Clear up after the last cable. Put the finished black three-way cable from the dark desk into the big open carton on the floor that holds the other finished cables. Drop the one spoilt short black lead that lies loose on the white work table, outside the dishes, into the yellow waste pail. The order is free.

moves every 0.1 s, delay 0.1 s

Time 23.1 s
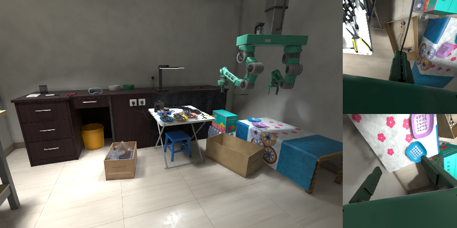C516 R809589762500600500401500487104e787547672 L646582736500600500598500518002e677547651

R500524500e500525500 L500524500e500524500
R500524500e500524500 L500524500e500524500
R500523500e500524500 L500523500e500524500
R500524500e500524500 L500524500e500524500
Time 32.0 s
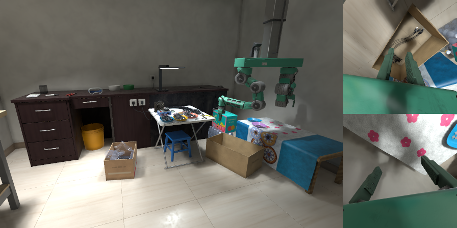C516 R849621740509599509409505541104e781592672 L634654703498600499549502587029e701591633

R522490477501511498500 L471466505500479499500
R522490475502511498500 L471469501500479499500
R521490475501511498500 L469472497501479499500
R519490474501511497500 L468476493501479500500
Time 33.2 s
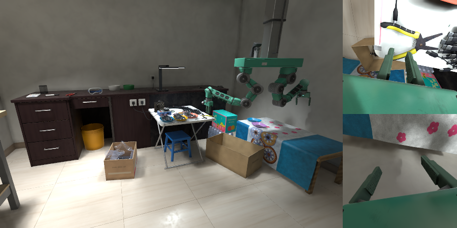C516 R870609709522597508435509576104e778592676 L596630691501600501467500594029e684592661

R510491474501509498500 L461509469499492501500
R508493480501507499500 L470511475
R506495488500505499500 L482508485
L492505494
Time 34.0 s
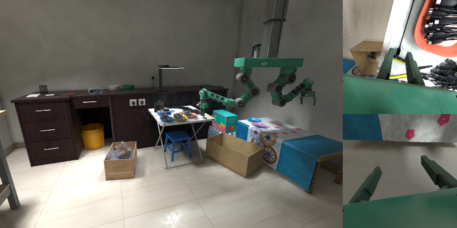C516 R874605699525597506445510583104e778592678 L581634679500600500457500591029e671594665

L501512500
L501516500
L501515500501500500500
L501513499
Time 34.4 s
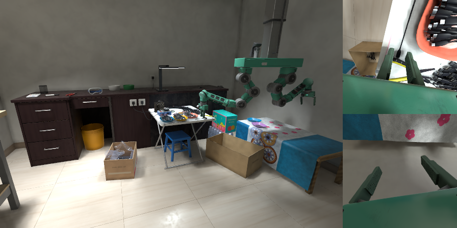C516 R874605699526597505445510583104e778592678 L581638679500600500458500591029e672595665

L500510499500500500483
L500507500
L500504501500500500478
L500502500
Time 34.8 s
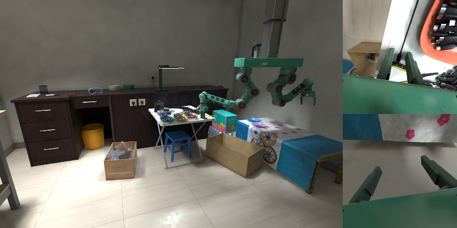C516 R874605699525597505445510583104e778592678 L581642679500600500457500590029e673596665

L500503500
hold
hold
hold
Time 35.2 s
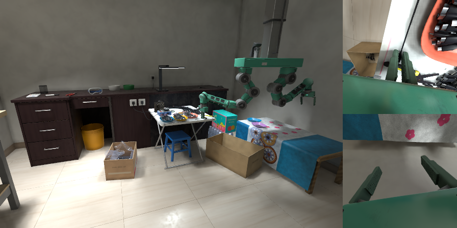C516 R874605699525597505445510583104e778592678 L581643679500600500457500590010e673597665

L500499500
L500494500500500500496
L500487500
L500475498
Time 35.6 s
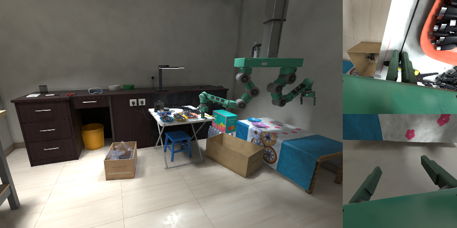C516 R874605699525597505445510583104e778592678 L581641679500600500457500590009e673597665

L501465495
L504455489500499500500
L508452481500498500500
L513458469500495499500
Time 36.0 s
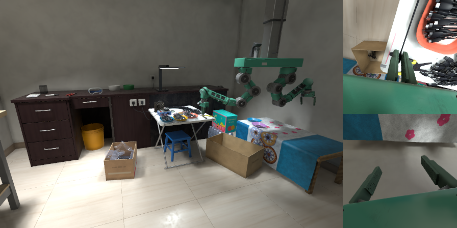C516 R874605699525597506445510583104e778592678 L582627676499600500457499590009e672592665

L517467458500493499500
L520475451500491499500
L521479450499491500500e512490504
L518482456499492500500e508493504
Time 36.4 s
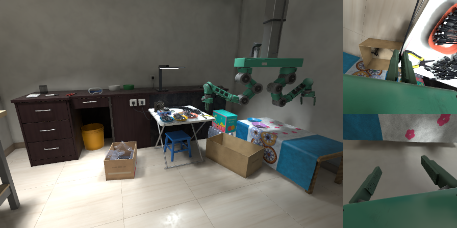C516 R874605699526597506445510583104e778592678 L589614660500600501448499586009e676585665

L514487466499494499500
L508492480500496499500
hold
hold
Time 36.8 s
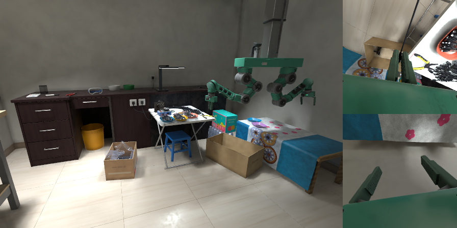C516 R874605699525597506445510583104e778592678 L593610649500600501442500581009e679582667

hold
hold
B500502500
B500505500
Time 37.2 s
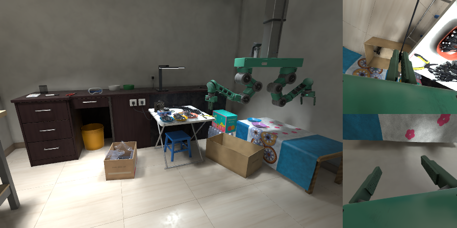C516 R874605699525597505445510583104e778592678 L593610649500600501442500581009e679582667

B500509499
B501512499
B501516499
B500519499
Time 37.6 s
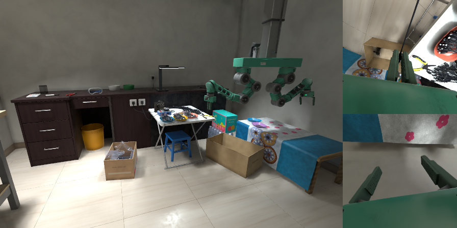C516 R870605698525597505446510583104e775592677 L590610649500600500442500582009e676582667

B500523499
B500527498
B501530498
B501533498
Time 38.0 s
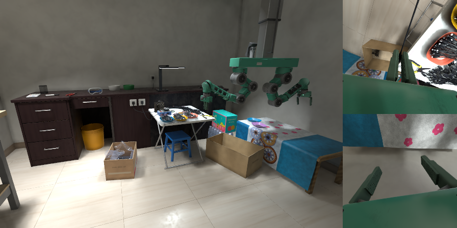C516 R861605697526597505446510584104e766592676 L580610648500600500442500582009e667582666

B501536498
B500540497
B500543497
B501546497
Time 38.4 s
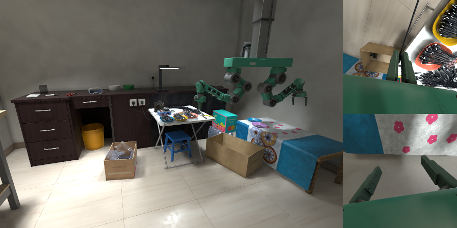C516 R845605694526597505447510584104e751592674 L564610648500600501443500582009e652582665

B501549497
B501551497
B501554497
B501557496
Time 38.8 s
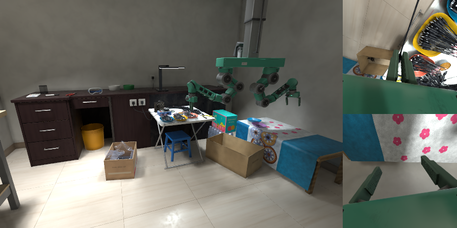C516 R825605691526597505447510584104e731592672 L543610647500600501444500583009e632582663

B501559496
B501561496
B501564496
B501567496
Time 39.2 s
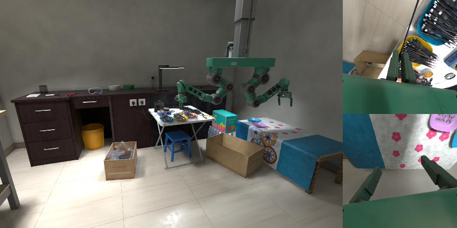C516 R800605687526597505448510585104e707592669 L518610646500600501445500583009e608582662

B501568496
B502570495
B502571495
B502573495
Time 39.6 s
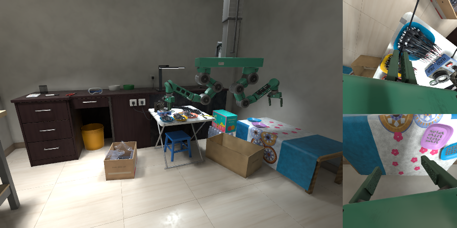C516 R772605683526597504449510586104e679592667 L489610646500600500446500584009e579582660

B501574495
B501577495
B501577495
B502578495
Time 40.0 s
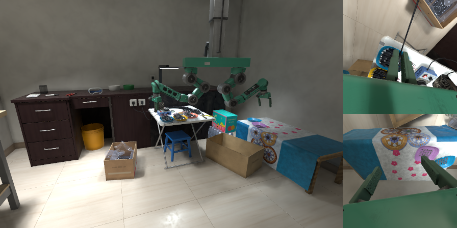C516 R741605679526597504451510586104e648592664 L458610646500600500447500585009e548582659

B502579495
B501579495
B501580495
B501580495
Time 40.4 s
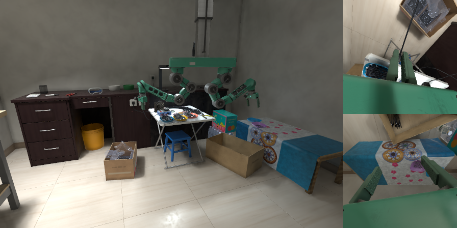C516 R708605676526597504452510587104e615592662 L425610647500600501448500586009e516582658

B502580495
B502581495
B502581495
B501580495
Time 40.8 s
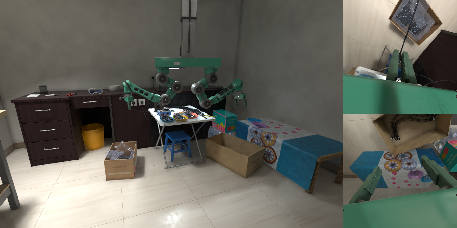C516 R675605673526597503453510588104e582592660 L391610648500600501449500586009e482582658

B501579495
B501579495
B502577495
B502577495
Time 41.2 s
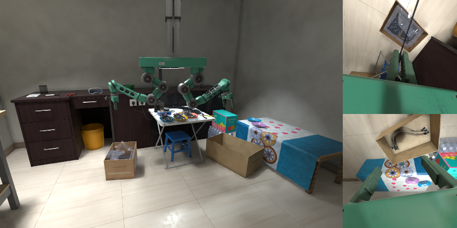C516 R642605670526597503454510588104e549592659 L358610649500600500451500587009e449582658

B502576495
B501573495
B501573495
B501571495
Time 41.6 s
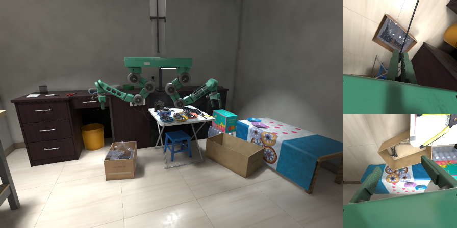C516 R611605668526597502456510589104e517592658 L326610651500600500452500588009e417582659

B502569496
B502567496
B501565496
B501563496
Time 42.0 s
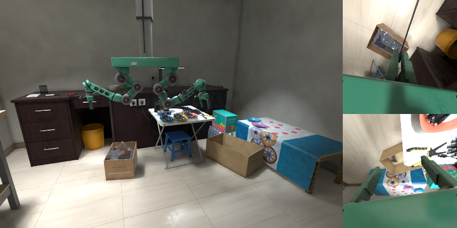C516 R583605667526597502457510590104e488592658 L298610654500600501453500588009e389582660

B501560496
B501559496
B501556496
B501553497
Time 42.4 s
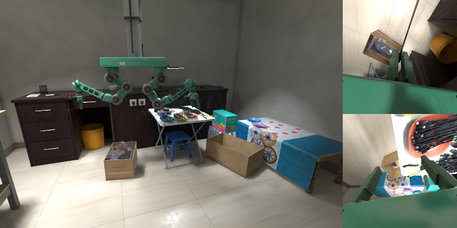C516 R558605666526597502458510590104e463592658 L273610656500600501454500589009e363582661

B501550497
B501547497
B501544497
B500541497
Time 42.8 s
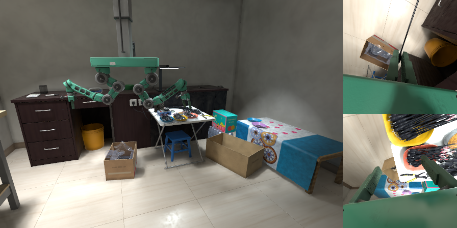C516 R537605665526597502459510591104e442592658 L252610658500600500455500589009e342582663

B500539497
B501535498
B501531498
B500528498
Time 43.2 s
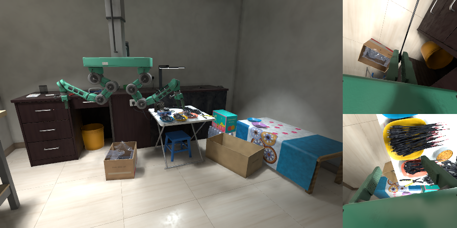C516 R521606665526597501459510591104e425592659 L236610659500600500456500590009e326582664

B500524498
B500521499
B500518499
B500514499
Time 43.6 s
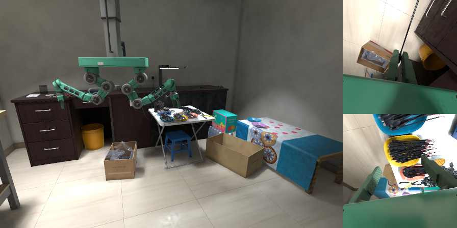C516 R512605664526597501460510591104e415592659 L227610660500600500456500590009e315582664

B501510499
B501506500
B500503500
hold
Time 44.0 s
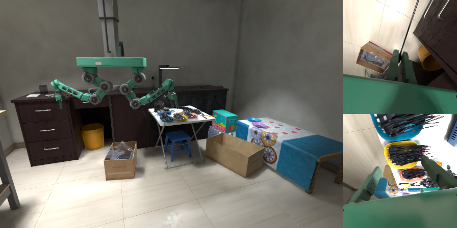C516 R508605665526597501460510591104e410592659 L223610661500600501456500590009e311582665

hold
hold
hold
L505511508502501501500
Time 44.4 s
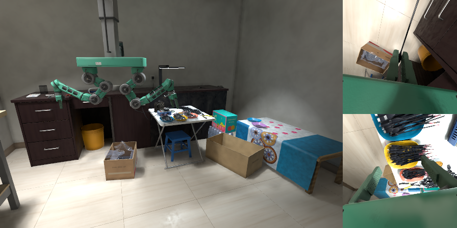C516 R508605664526597501460510591104e410592659 L223610661500600500456500590009e310582665

L511523515505502502500
L518538523508503502500
L521544528509504503500
L523548531510504503500
